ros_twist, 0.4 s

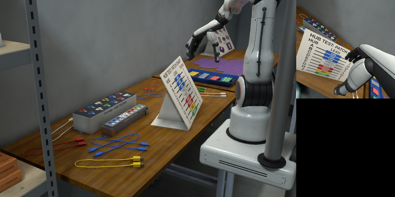R 403 -330 1174, -5 0 -100, 100 2 -5, 121, tips 21 -5 177, 30 137 178, 6 138 178, -18 139 173, -40 140 149. Base. Camera -207 1162 1560, 49 -79 -36, -85 -53 1

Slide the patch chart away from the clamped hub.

twist: {linear: {x: 0.121, y: 0.027, z: 0.011}, angular: {x: -0.01, y: 0.29, z: 0.11}}
gripper: {position: 0.086}
thumb: {thumb_x: 0.000, thumb_y: 0.044, thumb_z: 0.000}
index: {index_x: 0.000, index_y: -0.039, index_z: -0.001}
middle: {middle_x: 0.000, middle_y: -0.042, middle_z: 0.000}
ring: {ring_x: 0.000, ring_y: -0.042, ring_z: 0.000}
little: {little_x: 0.003, little_y: -0.022, little_z: 0.009}
cmd_vel: {linear: {x: 0.000, y: 0.000}, angular: {z: -0.002}}
